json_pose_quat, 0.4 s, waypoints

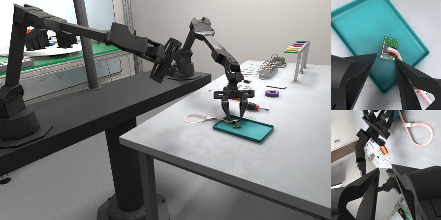R 436 -6 213, 5 85 -52, -24 -50 -83, 24. L 592 114 24, 32 -40 -86, -77 -64 1, 37. Camera 969 -662 413, -64 67 -38, 74 67 -5
{"right": {"position": [0.436, -0.006, 0.213], "rotation": [0.487, -0.865, 0.120, 0.038], "gripper": 0.024}, "left": {"position": [0.592, 0.114, 0.024], "rotation": [0.117, 0.872, -0.410, 0.241], "gripper": 0.037}}

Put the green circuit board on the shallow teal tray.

{"left": {"position": [0.582, 0.126, 0.073], "rotation": [0.118, 0.871, -0.409, 0.244], "gripper": 0.046}}
